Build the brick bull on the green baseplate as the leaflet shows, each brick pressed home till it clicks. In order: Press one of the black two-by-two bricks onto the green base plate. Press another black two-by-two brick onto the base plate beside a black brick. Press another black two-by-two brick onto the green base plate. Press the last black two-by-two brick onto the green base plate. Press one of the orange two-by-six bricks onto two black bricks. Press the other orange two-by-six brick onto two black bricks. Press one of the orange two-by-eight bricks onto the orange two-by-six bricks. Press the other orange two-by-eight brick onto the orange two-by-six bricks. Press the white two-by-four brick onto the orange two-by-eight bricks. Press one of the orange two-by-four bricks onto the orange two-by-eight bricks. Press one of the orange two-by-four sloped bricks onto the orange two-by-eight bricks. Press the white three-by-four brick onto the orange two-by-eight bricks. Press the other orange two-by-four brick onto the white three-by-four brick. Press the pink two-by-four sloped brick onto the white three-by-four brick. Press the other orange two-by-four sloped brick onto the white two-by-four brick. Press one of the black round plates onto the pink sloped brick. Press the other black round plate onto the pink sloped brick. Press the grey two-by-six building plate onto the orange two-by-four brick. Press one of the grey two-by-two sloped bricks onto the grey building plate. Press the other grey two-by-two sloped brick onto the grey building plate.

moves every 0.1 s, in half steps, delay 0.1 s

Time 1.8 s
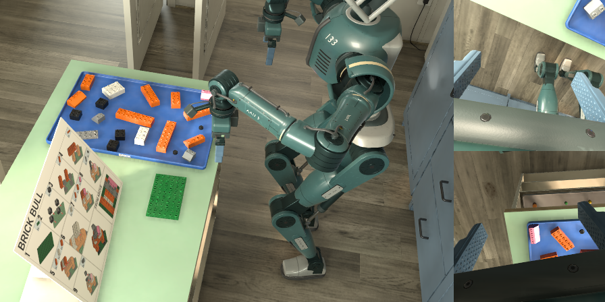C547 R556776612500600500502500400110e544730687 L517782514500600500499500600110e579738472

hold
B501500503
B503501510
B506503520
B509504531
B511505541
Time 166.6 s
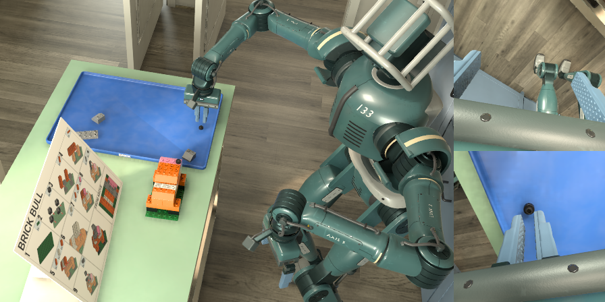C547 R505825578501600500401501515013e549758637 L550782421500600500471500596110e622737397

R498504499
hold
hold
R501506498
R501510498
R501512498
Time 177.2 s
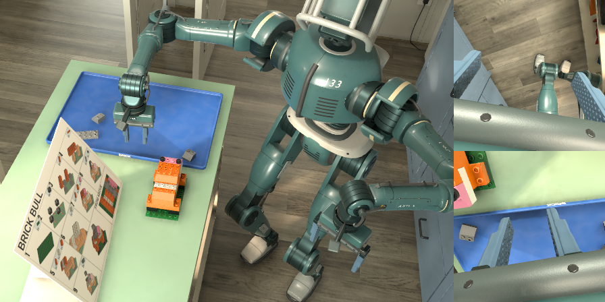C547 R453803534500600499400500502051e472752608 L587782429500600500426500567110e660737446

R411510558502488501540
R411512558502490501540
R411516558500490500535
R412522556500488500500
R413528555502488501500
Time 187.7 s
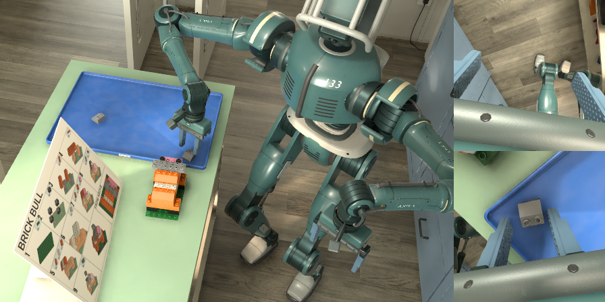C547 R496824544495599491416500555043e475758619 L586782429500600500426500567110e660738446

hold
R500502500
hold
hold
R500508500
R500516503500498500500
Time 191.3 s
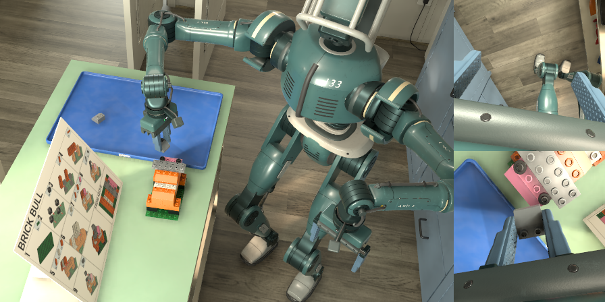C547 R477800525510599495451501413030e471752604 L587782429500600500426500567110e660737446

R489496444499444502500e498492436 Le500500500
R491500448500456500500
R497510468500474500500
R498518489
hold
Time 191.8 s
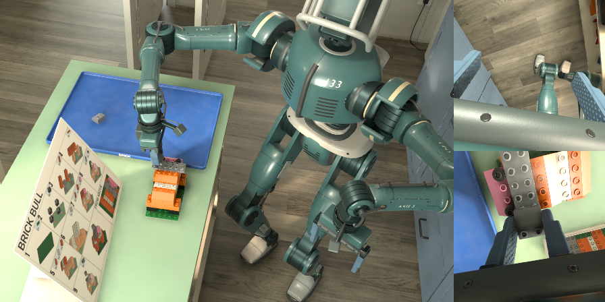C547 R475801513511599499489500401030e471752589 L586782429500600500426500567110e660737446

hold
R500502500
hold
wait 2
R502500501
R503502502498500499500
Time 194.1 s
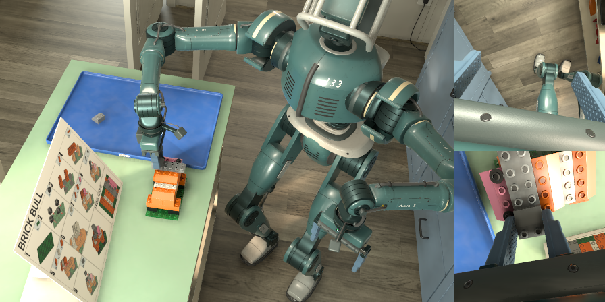C547 R476805514511599498488499401035e471754590 L587782429500600500426500567110e660738446

hold
hold
R500494500
R500474500
R495456506
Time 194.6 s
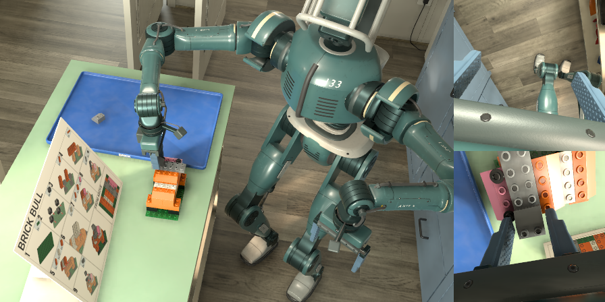C547 R476803514511599497488499401038e471753590 L586782429500600500426500567110e660737446

R473462532500504500500
R449484561502510501505
R432496579500514503500
R432502584500516503500
R433504582502516504500
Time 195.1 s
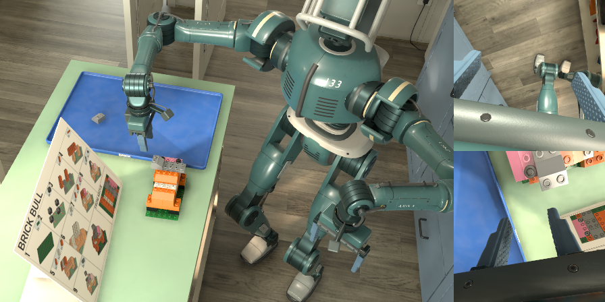C547 R463798529509599496479498402043e471751604 L586782429500600500426500567110e660737446

R433506582502516504500
R433508582502518504500
R432512584502518504500
R433514582502518504500
R434516580503518502500
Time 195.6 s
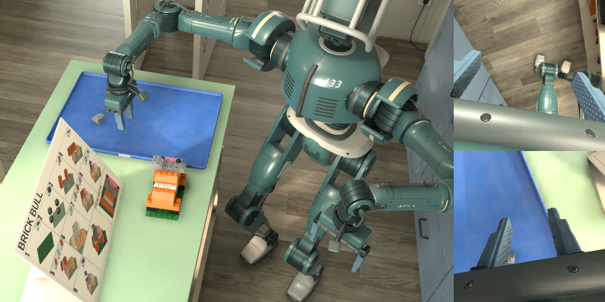C547 R445800550505600496464499407043e475751620 L587782429500600500426500567110e660737446

R434518580503518502500
R434522580502516504500
R435530579504516505500
R438538576505518504500e508498519
R441550571503518502500
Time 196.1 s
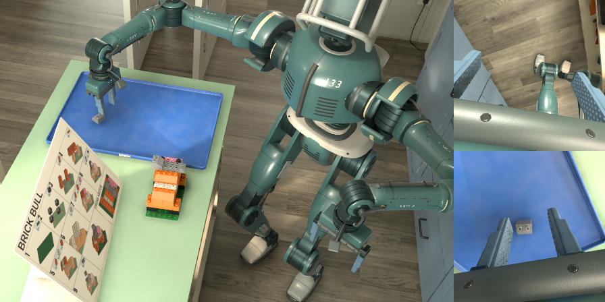C547 R429806569503600498451500413043e477752626 L587782429500600500426500567110e660737446

R447560563502516504500
R466570545502514504500
R481566526502512504500
R493550510
R496532502
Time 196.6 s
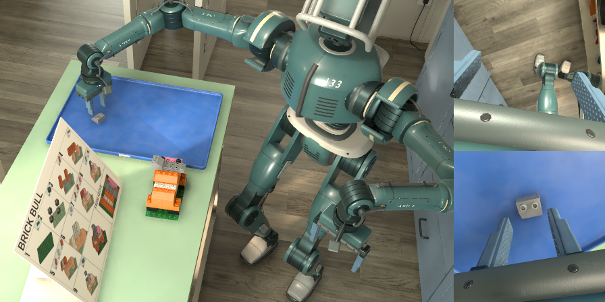C547 R419823581500600500440500420043e477755627 L586782429500600500426500567110e660737446

hold
R501504498
hold
hold
R501506498
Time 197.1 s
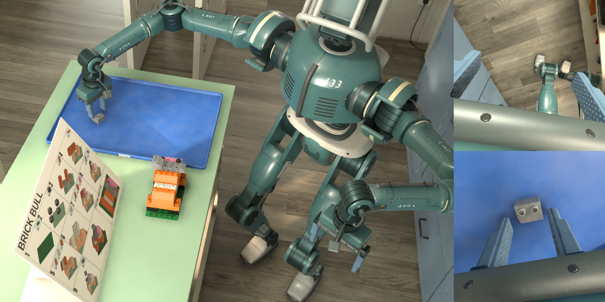C547 R419825581500600500440500420043e477755626 L587782429500600500426500567110e660737446

R502514497
R502522497
R501524498
R500518500
R500512500
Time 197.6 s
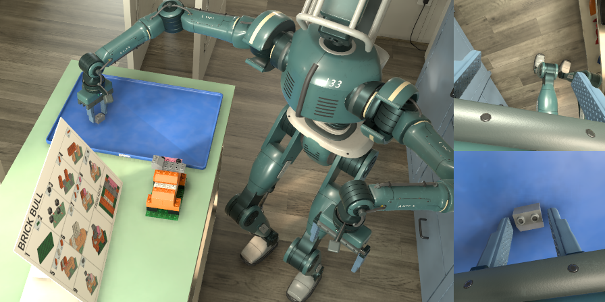C547 R419830580500600500440500420043e477756625 L586782429500600500426500567110e660737446

hold
hold
R499500502500500500460
R499500502500500500460
R500500500500500500462
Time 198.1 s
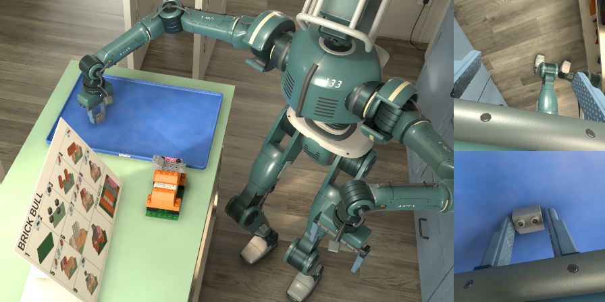C547 R419831581500600500440500420031e477757625 L586782429500600500426500567110e660737446

hold
hold
hold
R500472500
R501442498
R510416490500496500500
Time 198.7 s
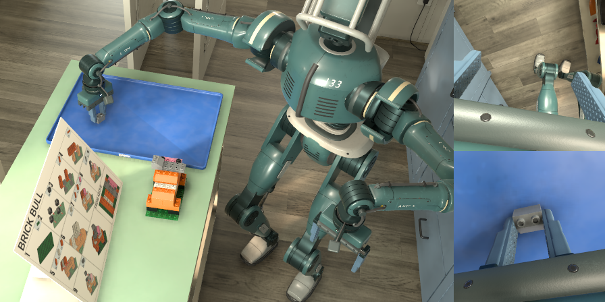C547 R419827581500600500440500420030e477755626 L586782429500600500426500567110e660737446

R524410475500492500500
R540418460501488498500
R555434447501486498500
R564448436500486500500
R569460432500486500500
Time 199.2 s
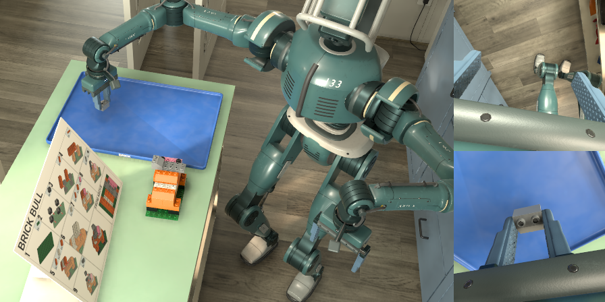C547 R427808573500600500447500415030e478752628 L587782429500600500426500567110e660737446

R572468429498484499500e490490483
R573476427500484497500e487490478
R574480428500484497500
R576484427500484500500
R574484426500484500500
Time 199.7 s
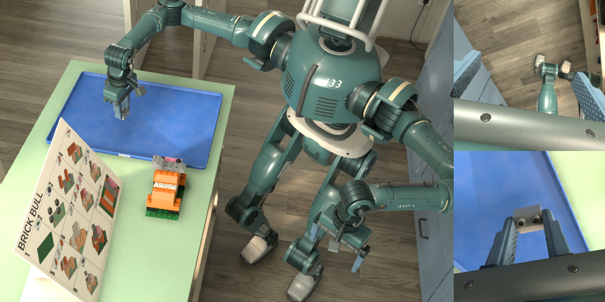C547 R448799553500600500461500408030e475750622 L587782429500600500426500567110e660738446

R574488426500484500500
R574490426498484499500
R577492425498484499500
R577494425500486500500
R576496427500486500500e488494426
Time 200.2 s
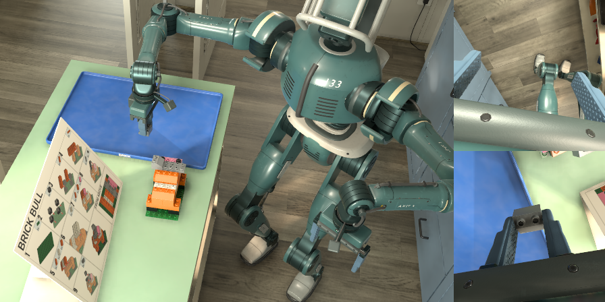C547 R469796533500600500474500403030e471750606 L586782429500600500426500567110e659737446

R576496427500484500500e492494424
R576498427498484499500e496496419
R574504428500486500500e502500418
R566512437500490500500e504502428
R539528462
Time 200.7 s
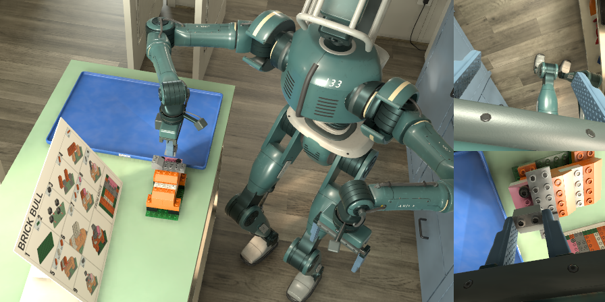C547 R489796515499600501487501401030e471749585 L586782429500600500426500567110e660737446

R514538485
R501528498498500499500
hold
hold
hold
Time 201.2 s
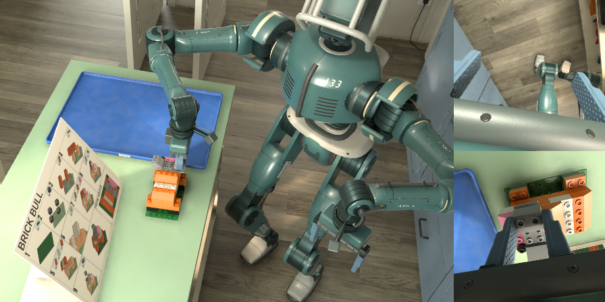C547 R492802511500600500489500401030e471752583 L587782429500600500426500567110e660737446

R498502503
R496504505
R499506504
hold
R500504500
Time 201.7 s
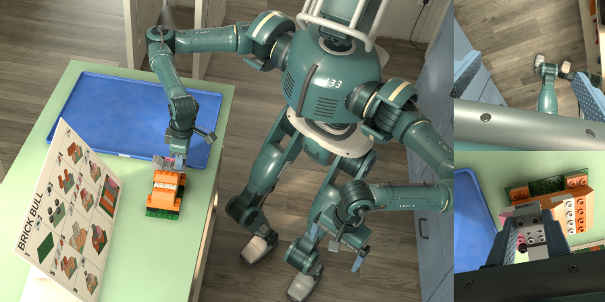C547 R492803512500600500489500401030e471752584 L586782429500600500426500567110e660737446

R500506500
R500510500
R500510500
R500512500
R500520500
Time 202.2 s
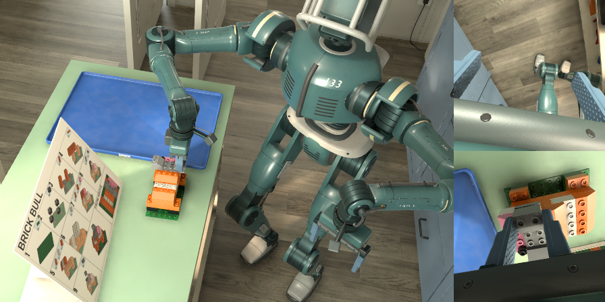C547 R492804512499600500489500401030e471753584 L587782429500600500426500567110e660737446

R500526500
R500526500
R500528500
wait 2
R500514500
R500502500500500500510
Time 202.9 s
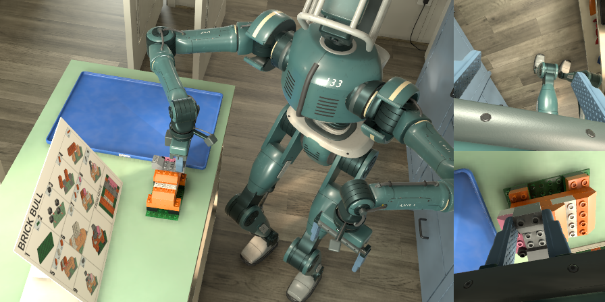C547 R492805512499600500488500401030e471753584 L587782429499600500426500567110e660738446

R500500500500500500508
hold
hold
R500494500
R500476500
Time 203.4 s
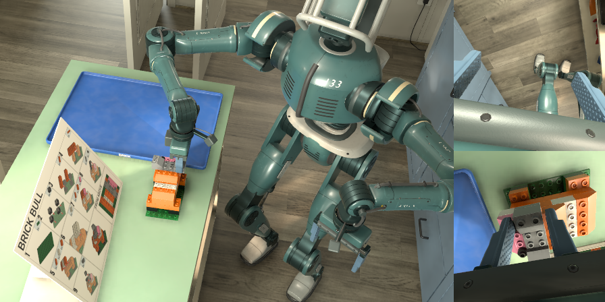C547 R492805512499600500488500401038e471753584 L587782429500600500426500567110e660737446

R503454500
R518432503
R540422507500500500540
R569432512500500500540
R588452516500500500540
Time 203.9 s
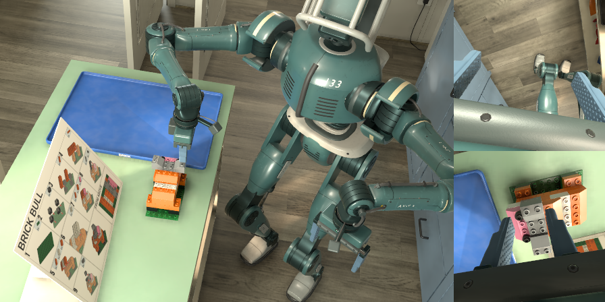C547 R497789513499600500488499401044e471746582 L586782429500600500426500567110e660737446

R597470518e506476472
R598482519e508478466
R588492516
R570496513
R544498508
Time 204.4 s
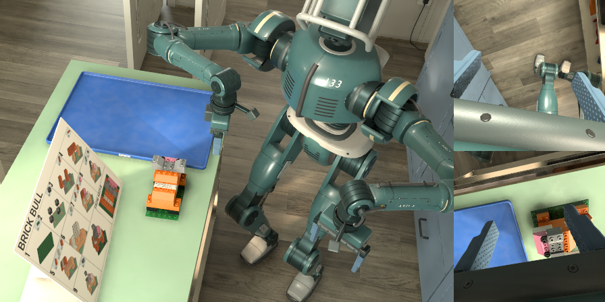C547 R520783518498600500489500401080e473742575 L587782429500600500426500567110e660737446

R524500505
R509500502
hold
hold
hold
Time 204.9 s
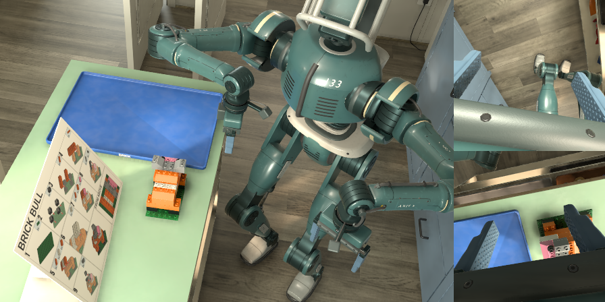C547 R526783519499600500488500401080e474741572 L586782429500600500426500567110e660737446

hold
hold
hold
hold
hold
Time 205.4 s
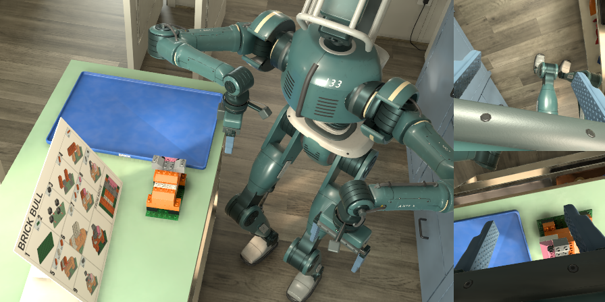C547 R526783519499600500489500401080e474741572 L587782429500600500426500567110e660737446

hold
hold
hold
hold
hold
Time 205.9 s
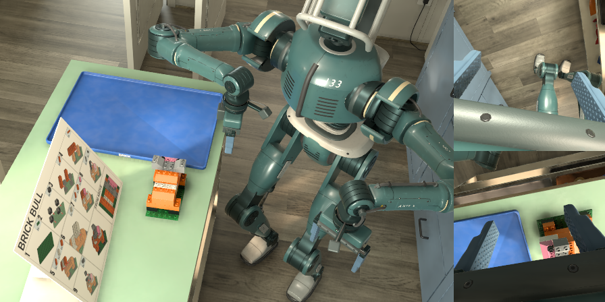C547 R526783519499600500488500401080e474741572 L587782429500600500426500567110e660737446

done
